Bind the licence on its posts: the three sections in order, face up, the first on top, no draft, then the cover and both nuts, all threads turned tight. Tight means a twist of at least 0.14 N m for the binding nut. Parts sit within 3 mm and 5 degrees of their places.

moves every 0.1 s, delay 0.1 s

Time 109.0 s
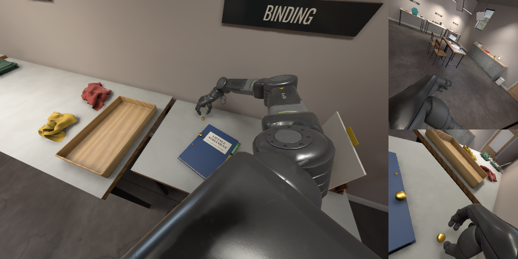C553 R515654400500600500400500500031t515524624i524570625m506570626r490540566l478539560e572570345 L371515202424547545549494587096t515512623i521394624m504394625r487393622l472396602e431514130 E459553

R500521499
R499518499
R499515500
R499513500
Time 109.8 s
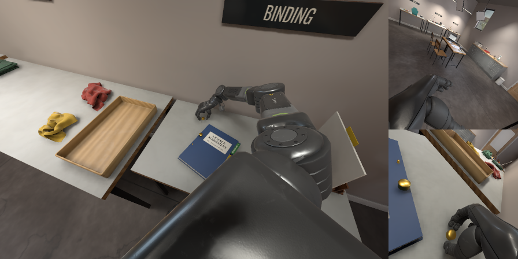C553 R515664400500600499400500500031t515524624i524570625m506570626r490540566l478539560e568577344 L371515202424547545549494587096t515512623i521394624m504394625r487393622l472396602e431514130 E459553

hold
hold
R499499501
hold
R499499501
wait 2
Rt500505500i500494500m500494499
Rt500510500i500489500
Ri500495500m500494500
Rt500504500i500494500m500495500
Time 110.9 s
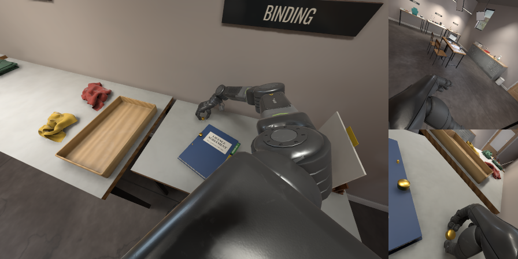C553 R515664400500600499400500500019t515530624i524563626m506565625r490540566l478539560e567577345 L371515202424547545549494587096t515512623i521394624m504394625r487393622l472396602e431514130 E459553

Rt500499500i500499500m501500500
Rt500504499i499495499m500498499r500500499l501500499
Rt501511497i499494498m500497498r500500497l501500497
Rt501515495i499493497m499494497
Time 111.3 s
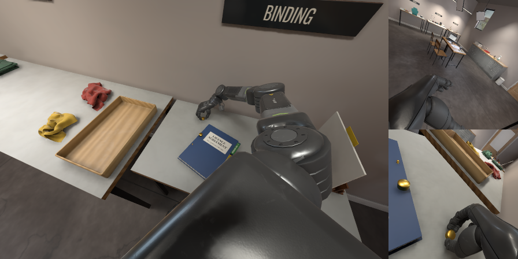C553 R515664400500600499400500500017t515531624i524561626m506564625r490540566l479539559e568577345 L371515202424547545549494587096t515512623i521394624m504394625r487393622l472396602e431514130 E459553

Ri499494498r500500497
Ri499493498m500493498r500500497l501501497
hold
Rt501512497r500500497
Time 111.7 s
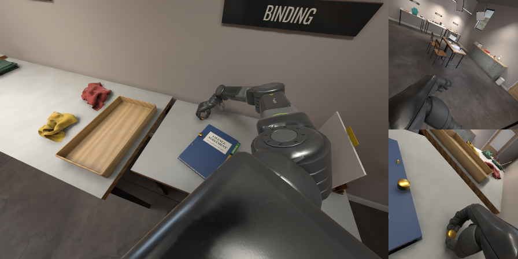C553 R515664400500600499400500500014t515533623i524560625m506564625r490540562l479539556e567577345 L371515202424547545549494587096t515512623i521394624m504394625r487393622l472396602e431514130 E459553

Rr500501497l500500498
R499498500
R500489500t502513496r500501497l500500498
R499479499501499500500
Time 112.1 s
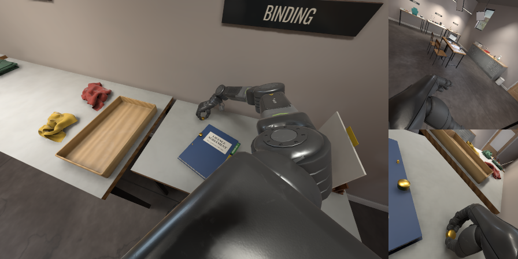C553 R515664400500600499400500500014t515532624i524559625m506563625r490541559l479540553e568576344 L371515202424547545549494587096t515512623i521394624m504394625r487393622l472396602e431514130 E459553

R497472495501496500500e513480500
R493471487501491500500m499493497r500501498l500501499
R488476473500485500500
R482484459500481500500
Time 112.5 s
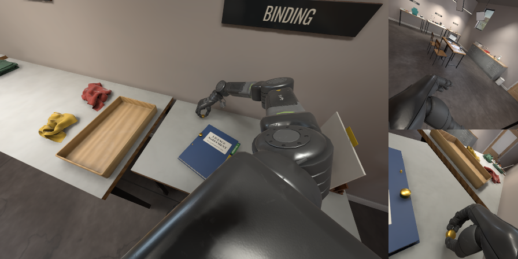C553 R514654397500600501400500492014t515533624i524559625m506563625r490542557l478540552e574569344 L371516202424547545548494587096t515512623i521394624m504394625r487393622l472396602e431514130 E459553

R478490449499479500500
R477492445500479500500t501513496r500501499l500501499
R478493443500479500500
R479493443499480500500e505492499
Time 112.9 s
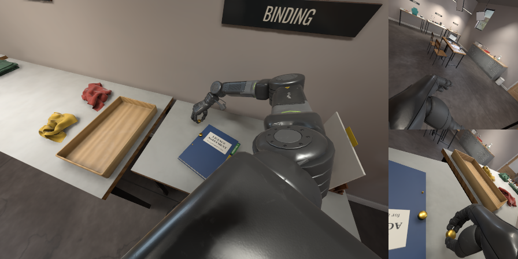C553 R506650377500600501406500465013t515533624i524559625m506563625r490543556l478541551e578567343 L371516202424547545548494587096t515512623i521394624m504394625r487393622l472396602e431514130 E459553

R481493446499481500500
R483493452499482500500
R486497458499483500500
R488502464499484500500
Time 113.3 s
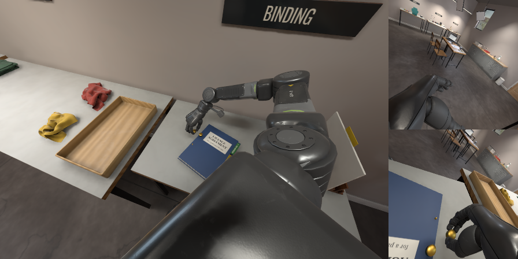C553 R499648356500600501419500442013t515533624i524559625m506563625r490543555l478542550e578565343 L371515202424547545548494587096t515512623i521394624m504394625r487393622l472396602e431514130 E459553

R492509476499487500500
R495513487499491500500
R498510495
hold
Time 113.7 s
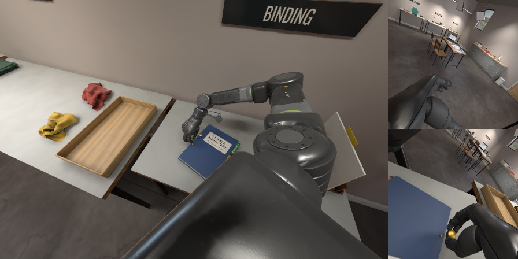C553 R496651347500600500429500430013t515533624i524559625m506563625r490543555l478542550e575568344 L371515202424547545548494587096t515512623i521394624m504394625r487393622l472396602e431514130 E459553

R499500501500500500500
hold
hold
R500501501
R501503500
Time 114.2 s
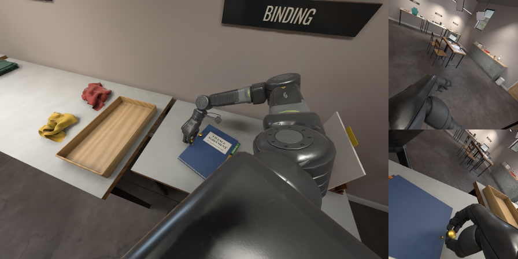C553 R496652347499600500429500429013t515533624i524559625m506563625r490543555l478542550e575568344 L371515202424547545549494587096t515512623i521394624m504394625r487393622l472396602e431514130 E459553

R502505500
R502505500500500499500
R501505500
R501505499
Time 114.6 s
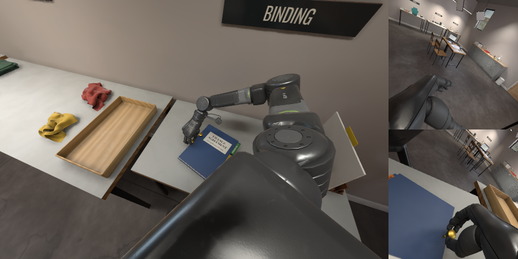C553 R497654347500600500429500430013t515533624i524559625m506563625r490543555l478542550e575569344 L371515202424547545549494587096t515512623i521394624m504394625r487393622l472396602e431514130 E459553

R501506499
R501505500
R501505500
R500504501
